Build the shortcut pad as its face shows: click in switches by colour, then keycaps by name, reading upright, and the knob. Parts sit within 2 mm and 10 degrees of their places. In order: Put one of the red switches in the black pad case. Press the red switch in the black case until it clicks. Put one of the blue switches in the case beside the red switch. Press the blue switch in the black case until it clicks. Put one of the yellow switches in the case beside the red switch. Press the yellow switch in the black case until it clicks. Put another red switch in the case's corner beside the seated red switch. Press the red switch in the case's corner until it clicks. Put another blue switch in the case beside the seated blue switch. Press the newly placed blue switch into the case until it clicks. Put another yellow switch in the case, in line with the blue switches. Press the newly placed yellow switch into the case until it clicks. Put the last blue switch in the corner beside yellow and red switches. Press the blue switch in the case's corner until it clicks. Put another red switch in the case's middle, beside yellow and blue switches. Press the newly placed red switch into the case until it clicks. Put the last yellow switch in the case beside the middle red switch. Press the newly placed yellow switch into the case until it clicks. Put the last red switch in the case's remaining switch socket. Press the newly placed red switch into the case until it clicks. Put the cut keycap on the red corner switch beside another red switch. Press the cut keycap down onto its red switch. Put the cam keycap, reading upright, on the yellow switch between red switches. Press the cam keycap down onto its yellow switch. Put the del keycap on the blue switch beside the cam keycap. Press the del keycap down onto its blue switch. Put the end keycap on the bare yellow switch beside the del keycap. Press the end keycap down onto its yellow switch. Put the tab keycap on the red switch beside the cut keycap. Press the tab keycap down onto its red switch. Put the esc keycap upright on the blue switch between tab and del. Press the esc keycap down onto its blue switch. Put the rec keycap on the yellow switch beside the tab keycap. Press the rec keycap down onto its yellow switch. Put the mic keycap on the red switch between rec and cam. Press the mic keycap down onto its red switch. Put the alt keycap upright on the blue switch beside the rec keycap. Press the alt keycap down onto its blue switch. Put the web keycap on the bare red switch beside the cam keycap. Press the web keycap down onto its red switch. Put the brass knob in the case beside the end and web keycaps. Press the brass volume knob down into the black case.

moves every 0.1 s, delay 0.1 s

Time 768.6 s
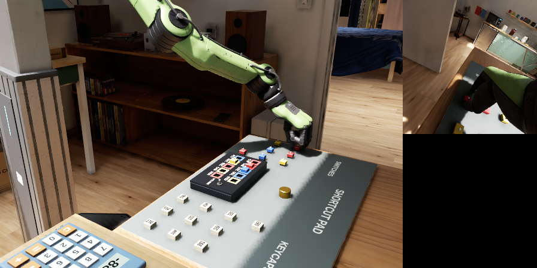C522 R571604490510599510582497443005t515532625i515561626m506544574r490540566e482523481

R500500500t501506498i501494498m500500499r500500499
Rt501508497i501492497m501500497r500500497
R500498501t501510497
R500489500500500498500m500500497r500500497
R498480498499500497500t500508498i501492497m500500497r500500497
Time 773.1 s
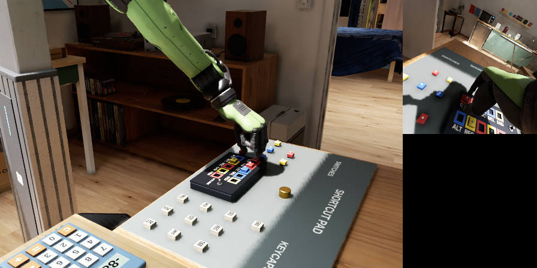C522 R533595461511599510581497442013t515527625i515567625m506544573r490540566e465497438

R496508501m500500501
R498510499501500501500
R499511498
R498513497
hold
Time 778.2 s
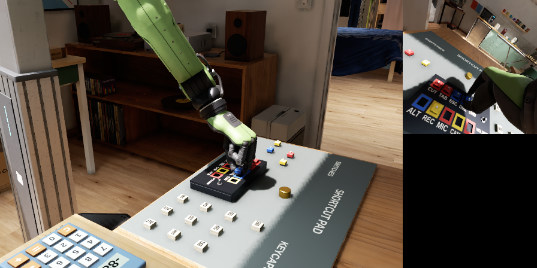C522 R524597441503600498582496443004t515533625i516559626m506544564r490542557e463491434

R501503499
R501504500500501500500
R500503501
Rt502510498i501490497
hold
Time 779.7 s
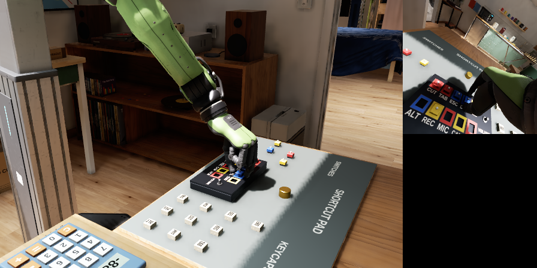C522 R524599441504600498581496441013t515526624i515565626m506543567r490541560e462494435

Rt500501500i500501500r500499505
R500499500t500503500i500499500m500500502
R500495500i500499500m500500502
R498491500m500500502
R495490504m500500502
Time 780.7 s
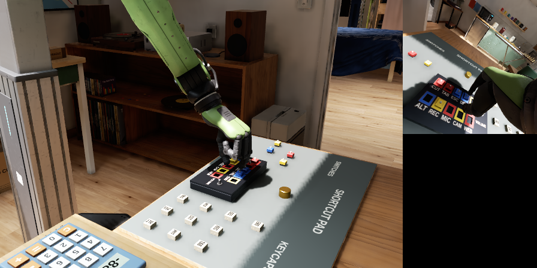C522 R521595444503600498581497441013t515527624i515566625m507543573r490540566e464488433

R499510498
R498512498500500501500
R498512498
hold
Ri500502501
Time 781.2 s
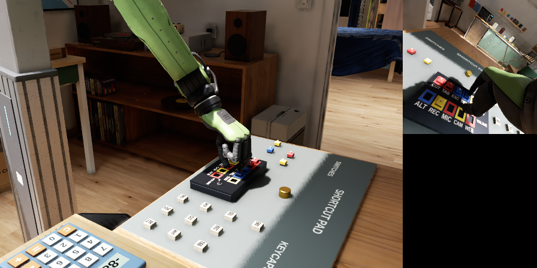C522 R521597444503600497580496441012t515527624i515564624m507543574r490540566e462492434

R496511499
R496509499i500504502
R496503499i499505502
R497495500501500500500i499505502
R503487503498499499500i499504502
R511482510495498498500i500499500
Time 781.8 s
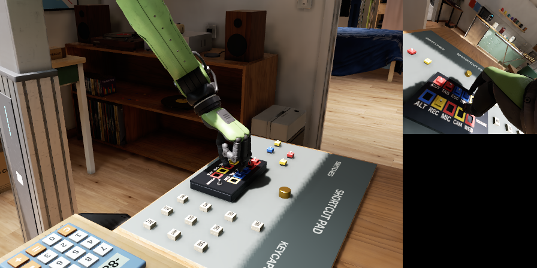C522 R521596443503600497580496441014t515527624i515568626m507543574r490540566e463489434

R523487519494498496500
R535495526495498496500
R542500528495499497500i500499499
R544501528496499498500
R543501528497500500500
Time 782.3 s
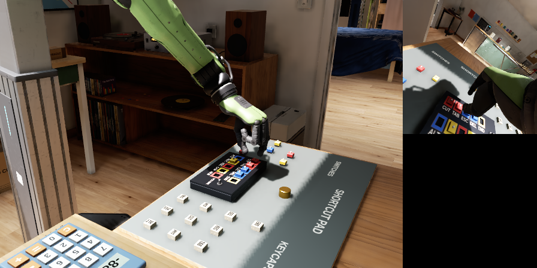C522 R535591453508599488582486444013t515527624i515566626m507543574r490540566e466497439

R541501527497500501500
R536506523499500503500
R528513517500500504500
R516517510501500504500
R506516504501500504500
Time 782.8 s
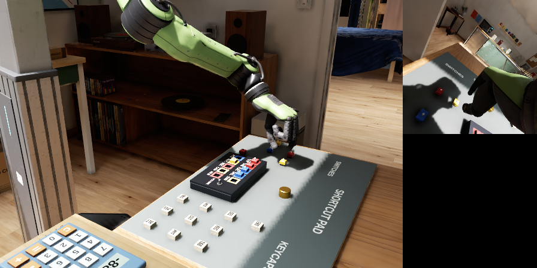C522 R555595466504599485582488444013t515527624i515566625m507544574r490540566e473515458

R501510500
hold
hold
hold
hold
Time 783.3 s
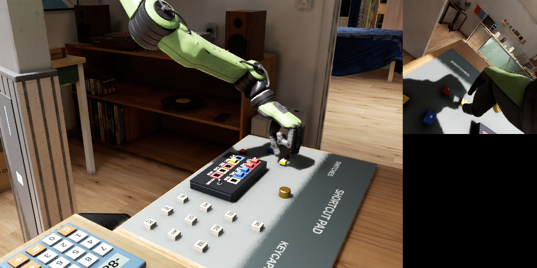C522 R557600467501599485582491444013t515527624i515566625m507544574r490540566e475518464

hold
R499508500501501501500t500504500i500496500
R499516500502501502500
R500512501i500496500
R500503500t500503500i501496500
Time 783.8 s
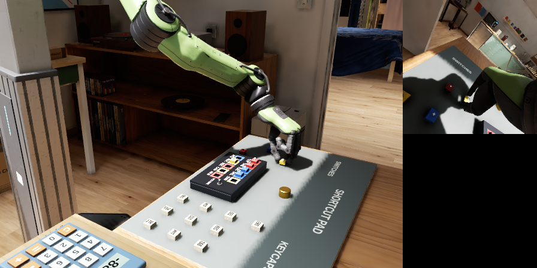C522 R556604467499599487582494443008t515530624i515563625m507544574r490540566e475520466

Rt500503500i501496500
Ri500496500
R500500500t500501500i500499500
R500499500t500505498i500495498m500500499r500500499
R500490500499500498500t500506498i501494498m500500497r500500497
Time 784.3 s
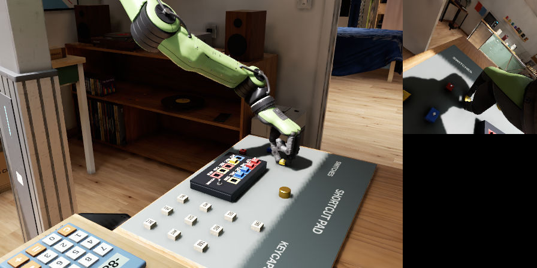C522 R556604467499599487582494443005t515532624i516560626m507544574r490540566e475520467

R498480499498499496500t500508498i501493498
R490472492497499495500m500500497r500500497
R480471484496499495500m500500497r500500497
R471481476497499496500m500500497
R465494471m500500497r500500497
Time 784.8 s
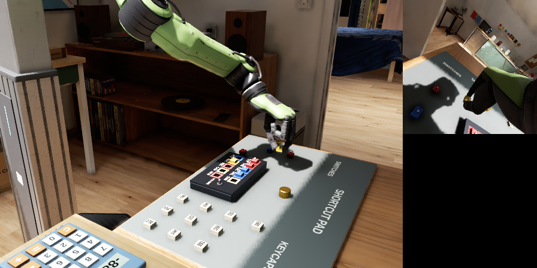C522 R551592462506598483582485445004t515533624i516559625m507544569r490540561e472513454

R462500468
R462501467500500501500m500500497r500501498
R463501467500500503500
R463502468501500503500
R467505472502501504500t501506499m500501499r500501499
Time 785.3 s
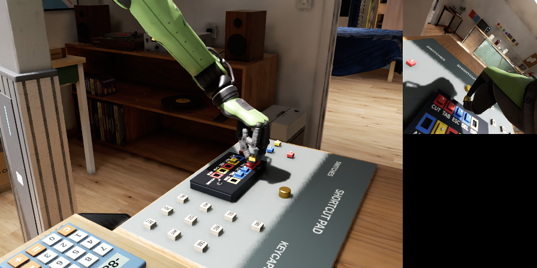C522 R531591445505598483583486445004t515533624i516559625m507544565r490541558e466495438

R473509476502501504500
R482513484502501503500
R491515492503501502500
R497511498
hold
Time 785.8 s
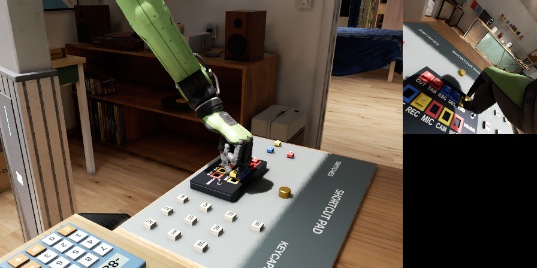C522 R520597436500599488582493443005t515533624i516559625m507545564r490542557e463490434

hold
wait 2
R501500500
R501503500
R500505500500500501500
hold
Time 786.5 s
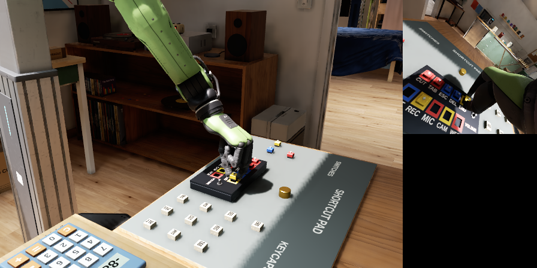C522 R521598436499599488582493443005t515533624i516559625m507545564r490542557e462492434

hold
R500500500
hold
Rt501505499i501495499
Rt500502500i500498500
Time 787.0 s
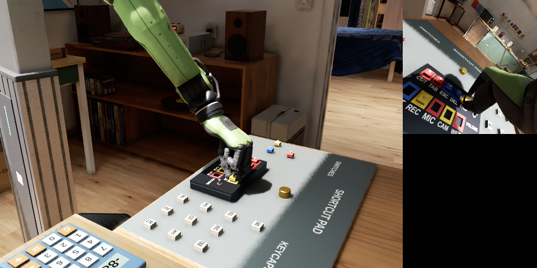C522 R520599436499599487582494444005t515533624i516559625m507545564r490542557e461493435

Rt500499500i500501500
Rt500497500i500502500
Rt500496500i500503499
Rt500495500i499504499
Rt500495500m500500502r500499504
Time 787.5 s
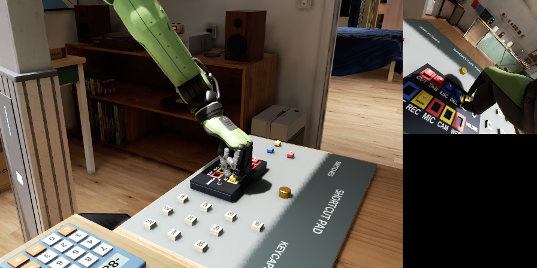C522 R520599436499599487582494444007t515531624i516562626m507545564r490542557e461493435

Rt500495500m500497505r500499505
Rt500496500m499499504r500498506
R500496500500500500500i500501500r500499505
R499492501m500500502
R495490503t500501500m500500502r500500502
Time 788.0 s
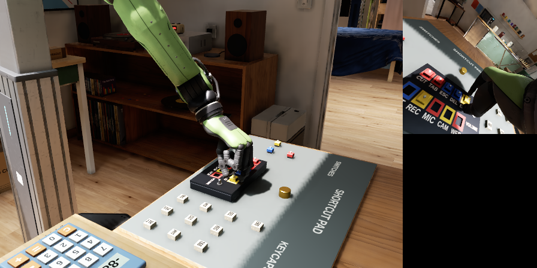C522 R520598436499599487582494444014t515526624i515566625m506543569r490540564e461492434

R492490506t500502500m500500502
R491495507m500500502
R492501505500500501500m500500502
R495506503m500500502
R498509500501500501500m500500502
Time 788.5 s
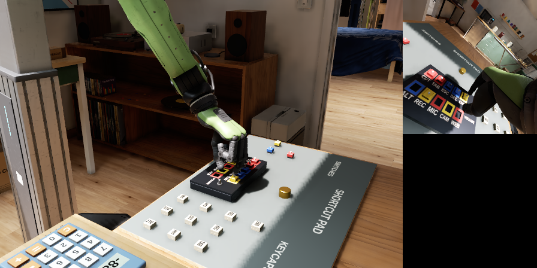C522 R517595438498599488582494444013t515527624i515567625m507543571r490540566e463488433

R498510498
R497511498500500501500i500500501m500501502
R498512498
hold
hold
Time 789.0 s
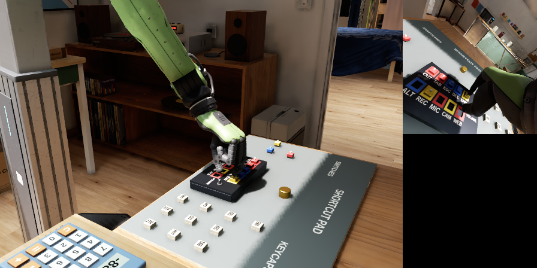C522 R517597438498599487582494443013t515527624i515566624m507543574r490540566e461491434

Ri500501502
R496510499i500502502
R495504499i500503502
R497496500501500500500
R502487505500500499500
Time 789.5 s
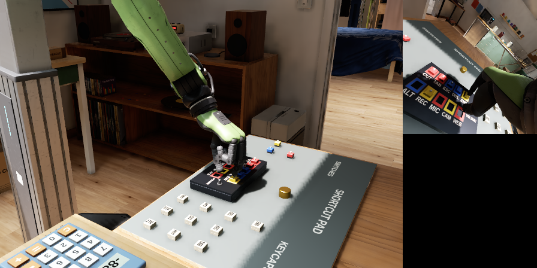C522 R517596438498599487582494444013t515527624i515566626m507544574r490540566e461490433

R508481516499499497500
R517486530500498496500i500499499
R526495540502498495500
R531500543504499496500
R532501543504500496500
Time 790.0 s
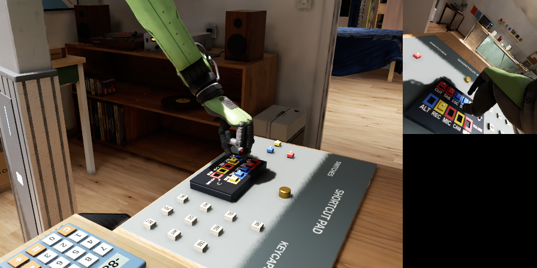C522 R524590450504599488583490445013t515527624i515566625m507544574r490540566e466490435

R532501544504500497500
R532500544504499497500
R532500544505499498500
R532501542505500499500
R528507536505500500500
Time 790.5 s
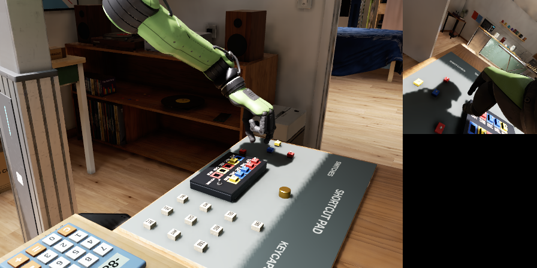C522 R542591474509599496583490445013t515527624i515566625m507544575r490540566e466509448

R522513529505500501500
R513518517504501502500
R505518506503501502500
R501511500
R500503499
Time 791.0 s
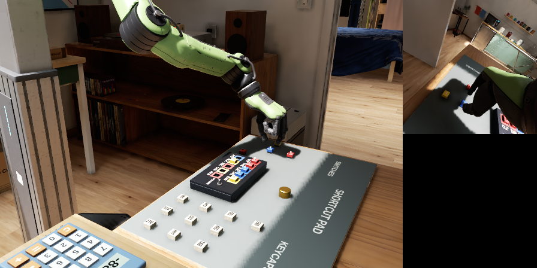C522 R551599487506600503582496443013t515527624i515566625m507544575r490540566e469521464

hold
hold
R499509500501500501500t500504500i500496500
R499516500
R499512500501500501500t500504500i500495500
